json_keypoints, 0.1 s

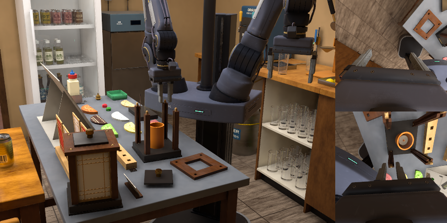R 287 -36 191, 1 0 -100, 77 -64 1, 26. L 321 422 338, 0 0 -100, 0 -100 0, 110. Base. Camera 1488 630 584, -84 -46 -31, -48 88 1
{"right": {"points": [286.0, -35.9, 311.1, 269.6, -21.4, 190.9, 304.8, -50.5, 191.3]}, "left": {"points": [320.8, 422.0, 457.6, 320.5, 356.9, 337.6, 320.6, 486.9, 337.6]}, "base": [0.0, 0.0, 0.000]}

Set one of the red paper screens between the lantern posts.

{"right": {"points": [288.0, -36.7, 323.6, 271.6, -22.4, 203.4, 306.8, -51.5, 203.8]}, "left": {"points": [320.9, 421.8, 457.5, 320.8, 356.9, 337.5, 320.8, 486.9, 337.5]}}
